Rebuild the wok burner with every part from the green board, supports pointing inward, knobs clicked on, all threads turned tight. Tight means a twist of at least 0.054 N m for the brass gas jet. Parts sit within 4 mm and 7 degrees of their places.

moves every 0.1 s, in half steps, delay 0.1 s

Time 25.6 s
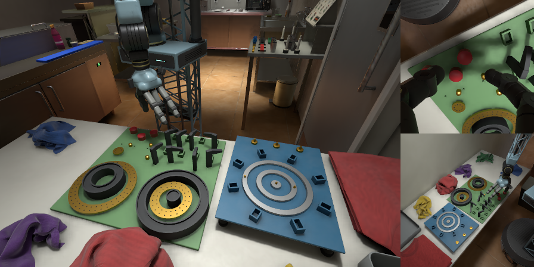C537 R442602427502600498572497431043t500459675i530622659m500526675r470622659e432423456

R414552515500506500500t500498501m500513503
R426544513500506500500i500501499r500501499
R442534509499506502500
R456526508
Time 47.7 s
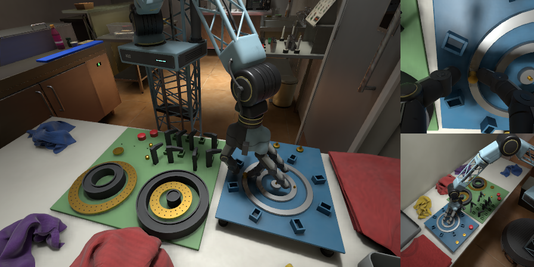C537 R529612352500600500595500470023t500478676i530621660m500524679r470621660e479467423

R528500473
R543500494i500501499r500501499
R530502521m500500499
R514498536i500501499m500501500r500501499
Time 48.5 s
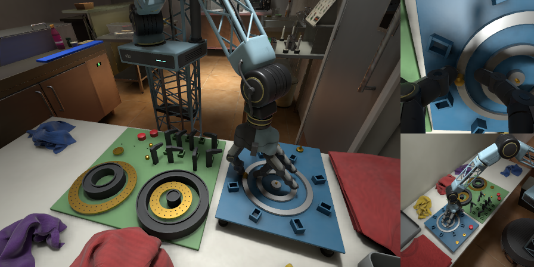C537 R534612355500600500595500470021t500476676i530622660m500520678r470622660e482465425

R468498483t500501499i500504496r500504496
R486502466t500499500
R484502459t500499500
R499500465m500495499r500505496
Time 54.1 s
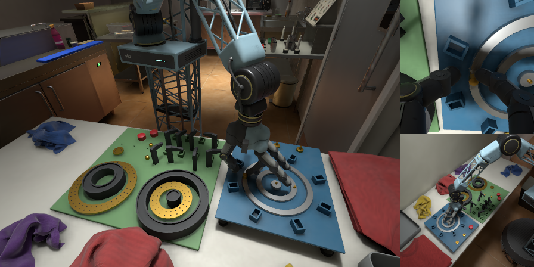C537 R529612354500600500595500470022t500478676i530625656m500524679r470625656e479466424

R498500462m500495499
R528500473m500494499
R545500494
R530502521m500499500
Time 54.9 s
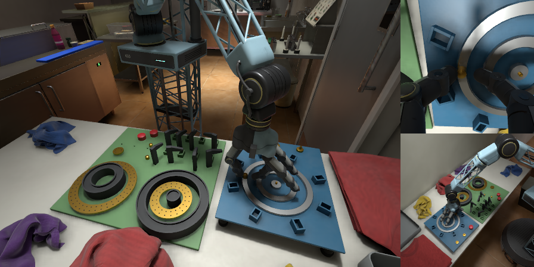C537 R535612354500600500595500470023t500474677i530625656m500520678r470625656e483467425

R457500506
R466500482t500501500
R484500465
R485500457
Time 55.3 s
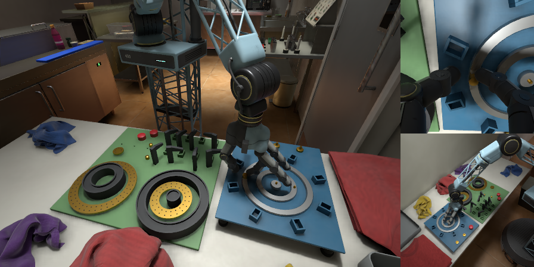C537 R529612354501600500595499470022t500478676i530625656m500523679r470625656e480466424

R498500462m500495499
R526500472
R543500496
R530500521
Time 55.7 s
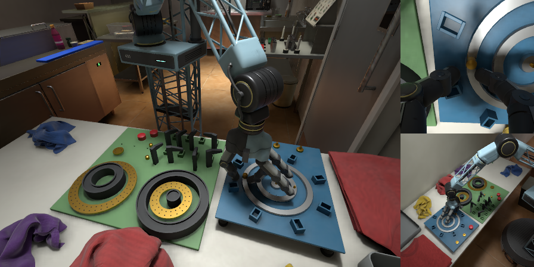C537 R532612347500600500595500470019t500478676i530625656m500520678r470625656e481471422

R514498536m500501500
R516500545t500502499
R503502540
R475500529t500505498
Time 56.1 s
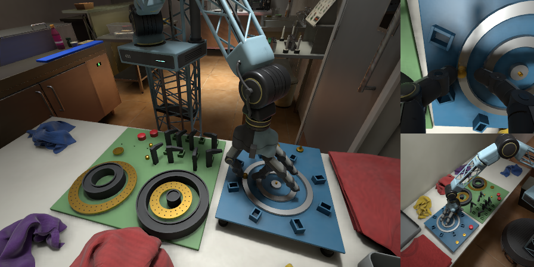C537 R535612354500600500595500470023t500474677i530625656m500521678r470625656e483467425

R458498507
R468498483t500501500m500499500
R484500465
R484500459
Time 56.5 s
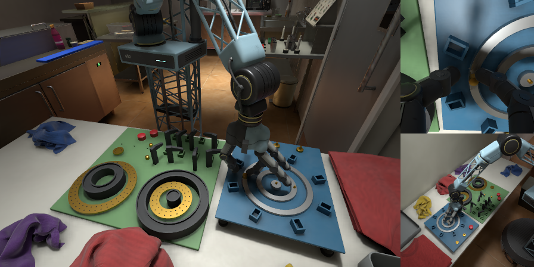C537 R529612354500600500595500470022t500478676i530625656m500524679r470625656e479466424

R498500462m500495498
R528500473m500494498
R545500496m500497499
R530500521m500500501
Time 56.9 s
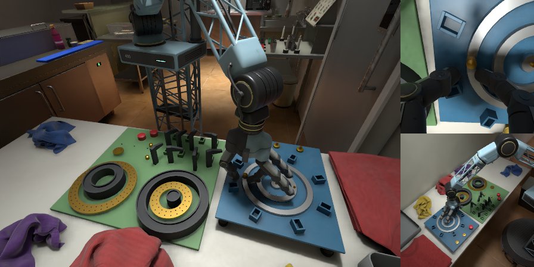C537 R532612347500600500595500470019t500478676i530625656m500520678r470625656e481471422

R501498529498488495500m500501500
R487500527497472486500
R485504516499454487500
R490504504499438491500t500503499
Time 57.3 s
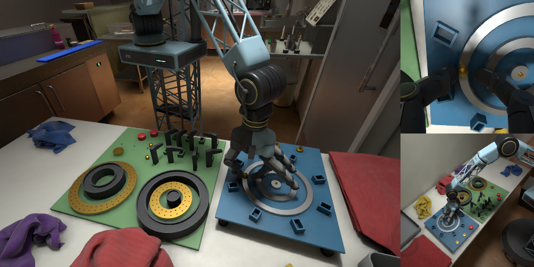C537 R532612352505600499598495482021t500476676i530625656m500520678r470625656e475467421

R497506501501436496500
R498504499501446498500t500501500
R496502499500464500500
hold
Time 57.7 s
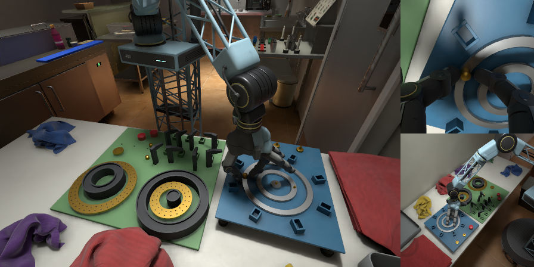C537 R531613352507600502597492524019t500478676i530625656m500520678r470625656e468470417

Rt500499500
hold
R500500500500500500500t500499500
Rt500504500m500497500
R501500498m500496500
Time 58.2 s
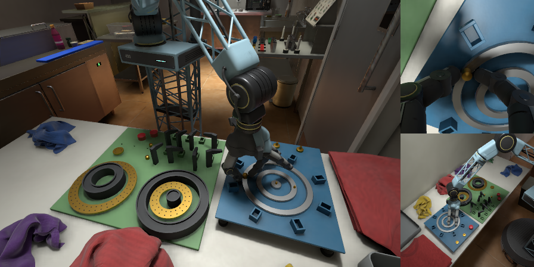C537 R531613352507600502596493527018t500478676i530625656m500520678r470625656e468470417

Rt500505500m500496500
Rt500499500m500496500
R500500500500502500500t500499500m500499500
R500502500500506500500t500509497i500496503m500487495r500496503
R500502500500512500500t500518493i500493506m500476489r500493506
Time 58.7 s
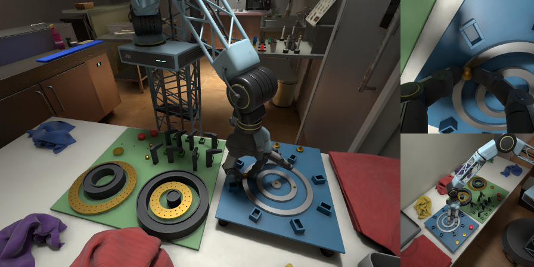C537 R531613352507600502596493526013t500480676i530625657m500516678r470625657e469470417

R499500502500520500500t500523489i500493506m500467482r500493506
R499500502500530500500t500522490i500492506r500492506
R501500503500538500500t500522490i500492506m500467482r500492506
R501498503500546500500i500492506r500492506e529486518
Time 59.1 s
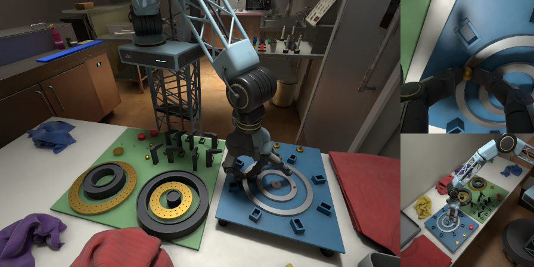C537 R531613352507600501599493510008t500483675i530616664m500515677r470616664e471469419

R502498501500550500500i500492505r500492505
R502500501500552500500i500492505r500492505
R502500501500552500500i500492505m500468483r500492505
R501500503500552500500i500492505r500492505
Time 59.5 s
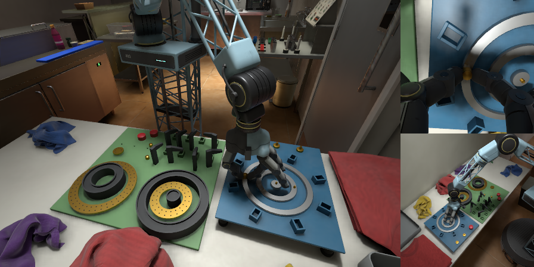C537 R531613351507600498597493475008t500483675i530606670m500515677r470606670e477466422

R503500503500552500500i500492504r500492504
R504498506500552500500
R505498504500552500500
R505500504500550500500i500497501r500497501
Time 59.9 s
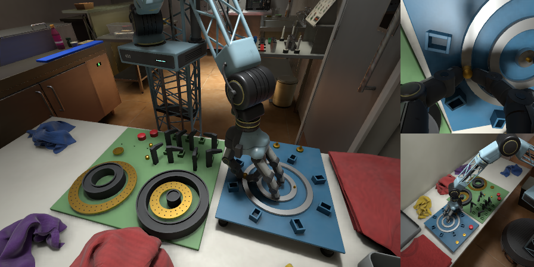C537 R531613351506600496581493442008t500483675i530597675m500515678r470597675e482465426

R504500501499544502500
R502500501499530502500
hold
hold
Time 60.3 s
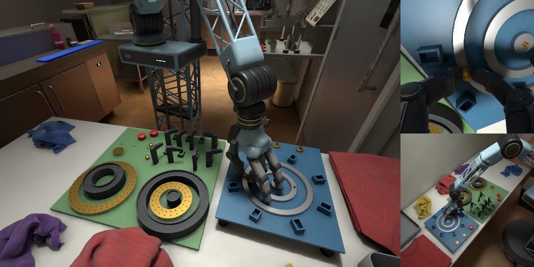C537 R531613352505600494564492424010t500483675i530595676m500516678r470595676e486464428

Rt500521490
Rt500510496m500484493
R501498498t500499500m500500501
Rm500501500
R501496498m500501500
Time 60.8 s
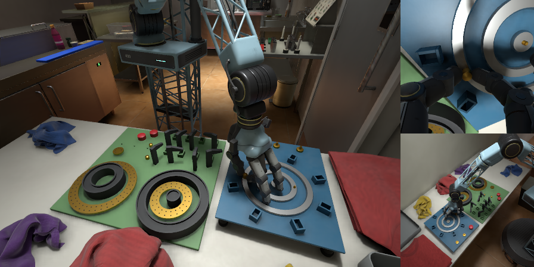C537 R531613352505600494564492423012t500481676i530595676m500516679r470595676e486464428

Rt500500499m500501500
R500494500t500499500m500502500
R500488500t500496500i500504498m500506500r500504498
R498478499t500491500i500515492m500509500r500515492
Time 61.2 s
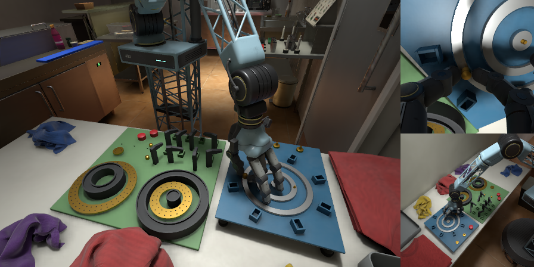C537 R531612352504600494564493423017t500479676i530595676m500519678r470595676e486463429

R495464502t500487500i500517491m500511500r500520489
R486450509t500488500i500516490m500511500r500519488
R456446530502502501500t500489500i500514490m500511500r500514490
R427452548t500490500i500512491m500510500r500510492
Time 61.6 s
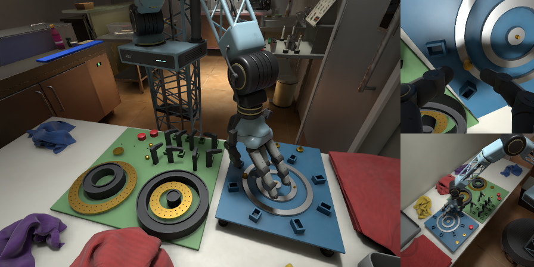C537 R528603354504600494563493423043t500466676i530615664m500532679r470618663e483456432

R406468562502502501500t500493500i500509493
R403480565502502501500r500504497
R402488566
R402492566502502501500
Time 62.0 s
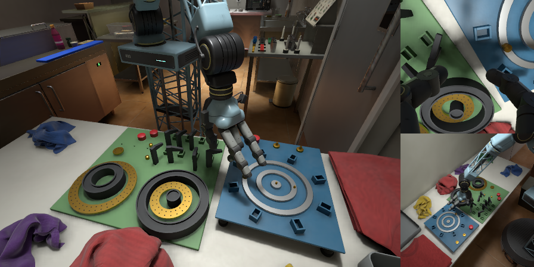C537 R509598367504600494562493422056t500459676i530624658m500538679r470625657e472442439

R400496566
R400500566504504501500r500501499
R402504566e460466525
R402504566e460468525
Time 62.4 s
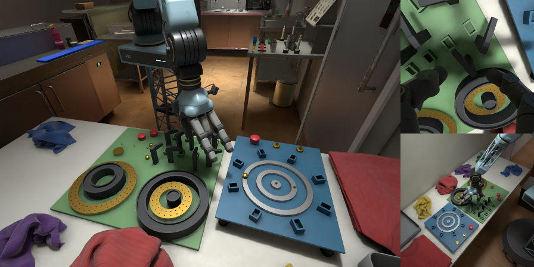C537 R489598381504600495561494421056t500459676i530624657m500539679r470623658e461434445

R402506566501502503500r500502498e457472521
R400510566e452476517
R403512565502502501500
R403514565504502501500
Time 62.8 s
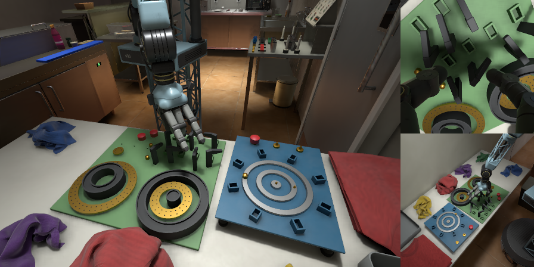C537 R469600394504600495560494420056t500459676i530624657m500539679r470623659e451429449

R403518565
R403522565501504503500
R406526563
R408530562502502501500
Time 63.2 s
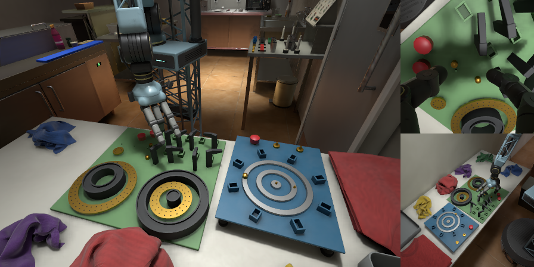C537 R449604408503600496558495419056t500459676i530624657m500539679r470623659e440427450

R417536555
R433538544502502501500
R452538533
R468536522
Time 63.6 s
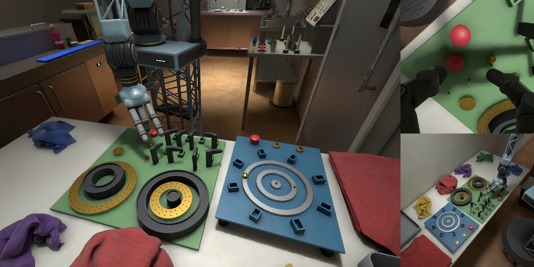C537 R435612417503600497558496418056t500459676i530624657m500539679r470623659e430430445

R482528512
R491518505
hold
R500502500
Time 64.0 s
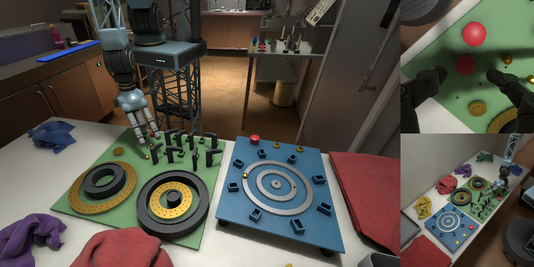C537 R432616419503600497558496418056t500459676i530624657m500539679r470623659e428433441

hold
hold
R500506500t500504500m500496500r500502498
R500514500t500505500m500494500
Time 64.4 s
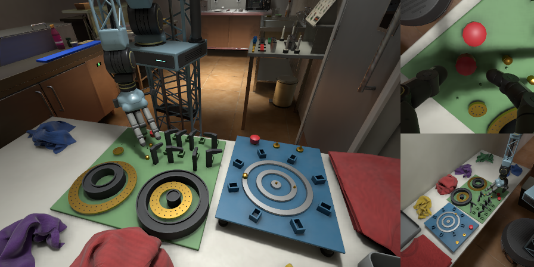C537 R433616419502600497558496418055t500459676i530624657m500538679r470623659e429434441

R500524500501502503500t500505500
R501528498t500506500m500494500
R503524499500500500500t500506500m500494500
R500516500t500506500m500494500
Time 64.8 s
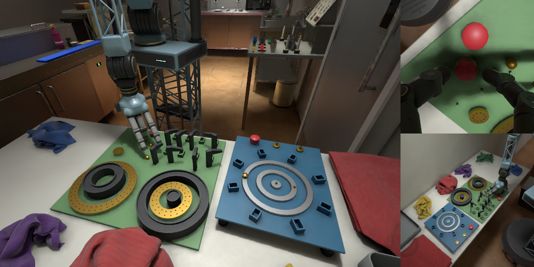C537 R433622418502600497557497418041t500466676i530624657m500530679r470622659e430438436

Rt500506500m500494500
Rt500506500m500494500
Rt500502500m500494500
R499500502t500503499m500495498r500502498
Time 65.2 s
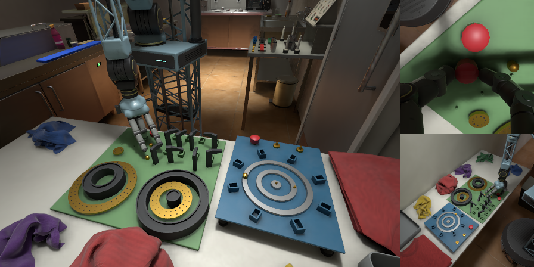C537 R433622419502600497557497418032t500470676i530624657m500526679r470622659e430439435

Rt500505498i500496504m500491496r500499500
Rt500509497i500493506m500487495r500495504
Ri500493506m500488496r500493506
Ri500492506r500494505
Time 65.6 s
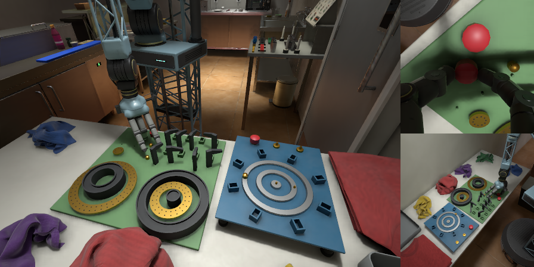C537 R433622419502600497557497418031t500471676i530619662m500525678r470614666e430439435

R500492500i500492506r500495503
R500480500i500492506r500496503
R503458499i500492505r500498501
R510438497
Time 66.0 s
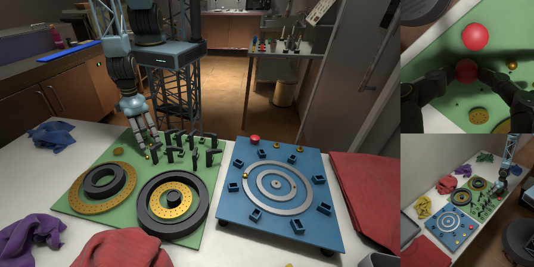C537 R433619419502600497557497418031t500471676i530609669m500525678r470607671e430435439

R526420493500504500500
R548412489500508500500i500494503r500497502
R571420483502512501500i500493504r500495503
R587434481502512501500
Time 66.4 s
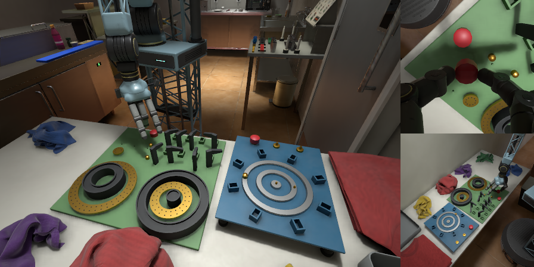C537 R442602417501600497553496415031t500471676i530602673m500525678r470605672e437423455

R600452477500514500500i500495502r500498501
R604464477500514500500r500498501
R607474474500516500500
R609482475500516500500i500498501r500498501
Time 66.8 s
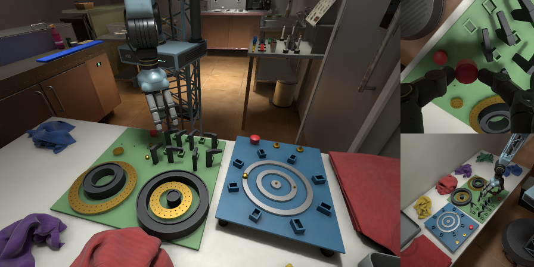C537 R462594412501600497544497410031t500471676i530597675m500525678r470602673e451420462

R609488475500516500500e570510509
R609492475501516498500e569514504
R609496475501516498500e568518502
R609500475498516499500i500499500r500498501e567520499
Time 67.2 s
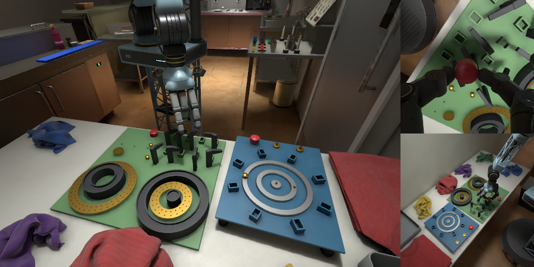C537 R485592406501600498533498406031t500471676i530595676m500525678r470601674e465423463

R611502476498516499500
R611504476498516499500
R611506476500516500500
R611508476500514500500
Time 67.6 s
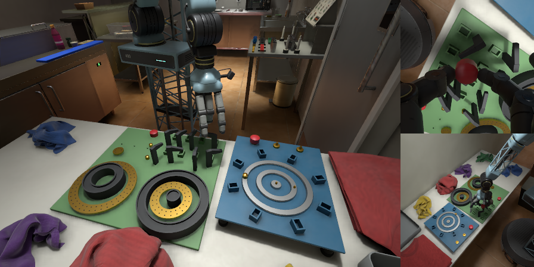C537 R508592401500600497522497402031t500471676i530594676m500525678r470600675e479428463

R609510475498514499500
R607512474499516497500
R608514477499516497500
R609514475498516499500
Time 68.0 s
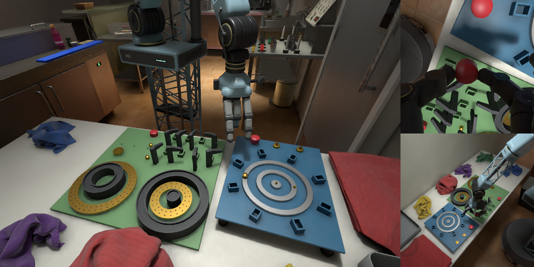C537 R530595396500600497511497401031t500471676i530594676m500525678r470600675e493436461

R609516475498516499500
R609516475498516499500
R608518477499516497500e567558499
R608518477499516497500
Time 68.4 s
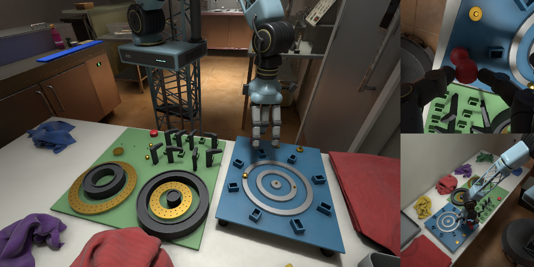C537 R553598391499600497499497400031t500471676i530594676m500525678r470600675e507448460

R608520477498514499500
R605520475498514499500
R597520479498514499500
R581518481499512497500
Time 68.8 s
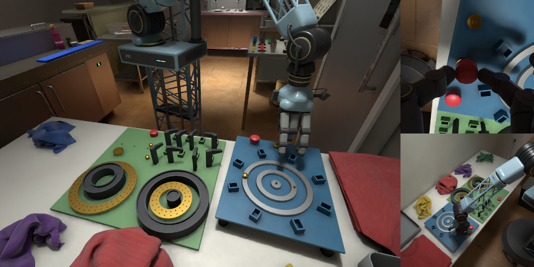C537 R574602386499600497489497401031t500471676i530594676m500525678r470600675e519461460

R564514485499510497500
R548510489501508498500
R531506493
R519504497498502499500
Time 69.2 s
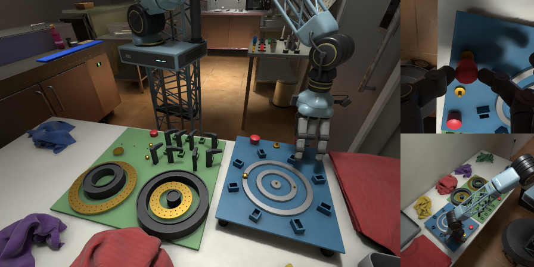C537 R585605383499600498483498401031t500471676i530594676m500525678r470600675e525470458

R507502499
hold
hold
hold
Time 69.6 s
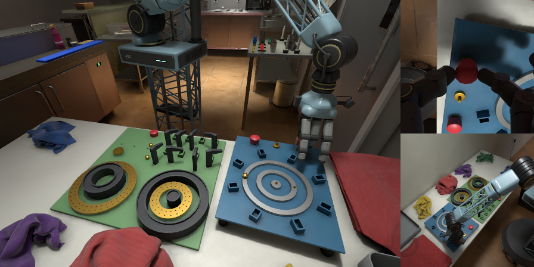C537 R586605383499600497483497402031t500471676i530594676m500525678r470600675e525471458

R500498500
hold
R498504499
R497508501
R497512501
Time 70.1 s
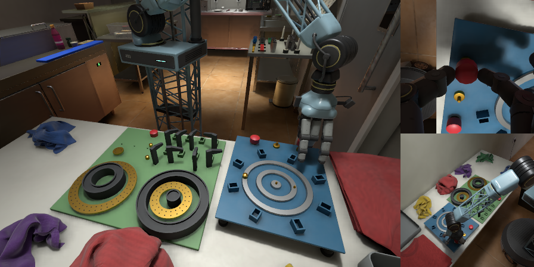C537 R586606383499600497483497402031t500471676i530594676m500525678r470600675e525471458

R499510502
R500512500
R500512500
R498512499
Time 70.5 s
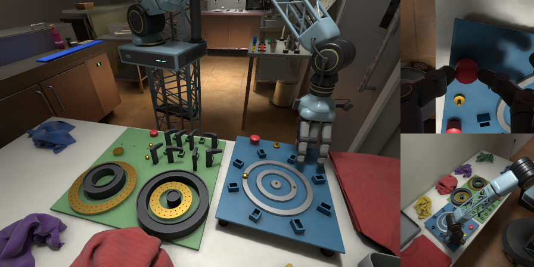C537 R586609383499600497483497402031t500471676i530594676m500525678r470600675e526473458

R497508501
R497506501
R500504500
R500502500
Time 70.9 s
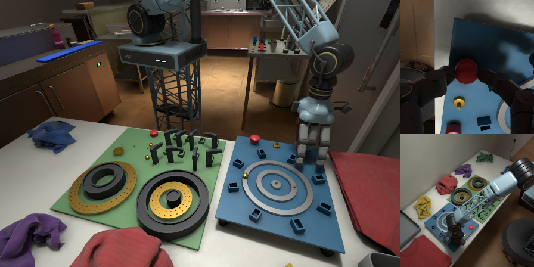C537 R586610383499600497483497402030t500471676i530594676m500525678r470600675e526474457

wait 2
Rt500517494i500505498m500476491r500502499
Rt500528488i500507497m500460480r500502498
Rt500535484i500504498m500450472r500501499
R500506500i500499500m500450471r500499500
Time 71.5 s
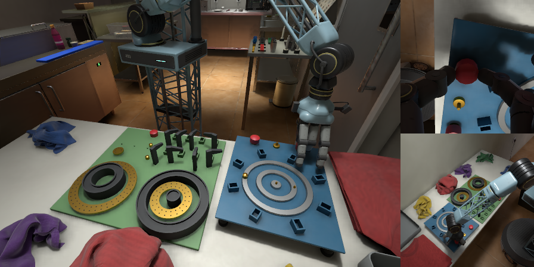C537 R586610383499600497483497402029t500472675i530599674m500524678r470601674e526474457

R500512500i500497502r500495502
R500518500i500497502
R498526499i500497501r500496502
R498530499
